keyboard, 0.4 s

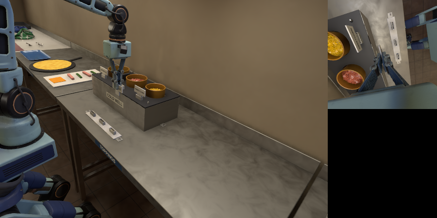R -175 340 838, -2 100 -2, -73 -3 -68, 3. Base. Camera 509, 4 47 88, 100 -8 0

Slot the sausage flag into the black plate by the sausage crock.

> r26 w75 j1 x3
